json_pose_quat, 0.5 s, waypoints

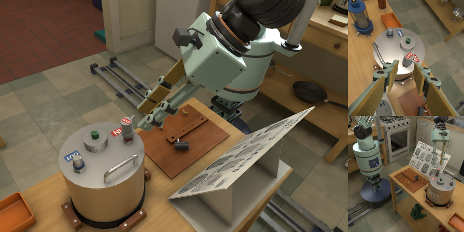R 818 250 313, 41 -38 -83, -58 -81 8, 41. Camera 1093 581 720, -54 -49 -69, -73 68 9
{"arm": {"position": [0.818, 0.250, 0.313], "rotation": [0.126, 0.914, -0.282, 0.263], "gripper": 0.041}}

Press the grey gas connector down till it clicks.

{"arm": {"position": [0.832, 0.235, 0.330], "rotation": [0.056, 0.982, -0.136, 0.118]}}
